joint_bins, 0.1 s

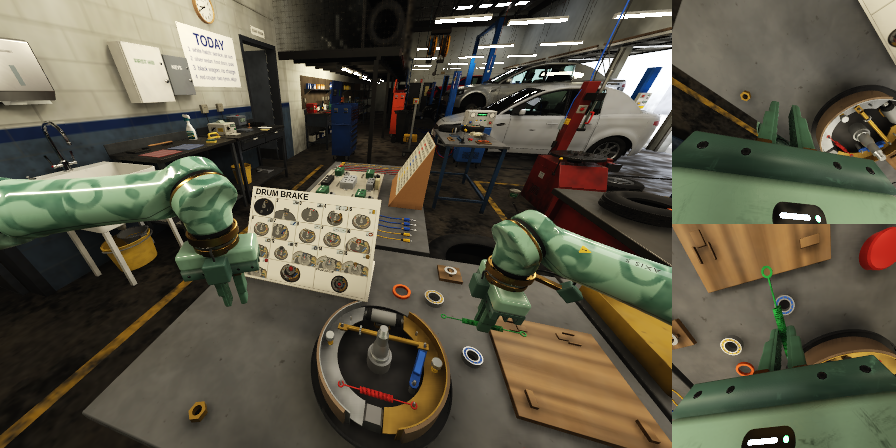R joints 90 39 -84 94 -133 113 110, 515 -198 985, 0 -1 -100, -100 4 0, 9. L joints 119 64 -102 125 -114 110 -127, 387 272 1069, 1 0 -100, 47 -89 0, 16. Torso joints 335. Base. Head 14 31. Camera 155 22 1395, 83 21 -51, 25 -97 0

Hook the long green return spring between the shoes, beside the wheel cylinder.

129 115 128 126 126 131 137 1 128 128 128 128 128 128 128 37 128 128 128 128 128 128
